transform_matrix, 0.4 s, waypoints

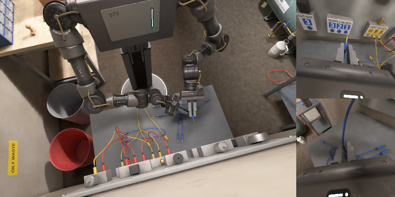R 435 196 116, 43 75 -50, 87 -50 0, 10. L 481 197 226, 90 -16 -41, -17 -99 0, 10. Base. Camera 649 -33 1078, -33 4 -94, 22 97 -4
right matrix: 0.251 0.867 0.431 0.435 0.431 -0.499 0.752 0.196 0.867 -0.003 -0.499 0.116; gripper: 0.010
left matrix: 0.404 -0.171 0.899 0.481 -0.067 -0.985 -0.157 0.197 0.912 0.003 -0.410 0.226; gripper: 0.010
base: 0.000 0.000 0.000

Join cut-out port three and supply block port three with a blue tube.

right matrix: 0.252 0.866 0.432 0.435 0.433 -0.500 0.750 0.196 0.866 -0.002 -0.501 0.108
left matrix: 0.338 -0.313 0.887 0.478 -0.110 -0.950 -0.293 0.198 0.935 0.001 -0.356 0.240; gripper: 0.000
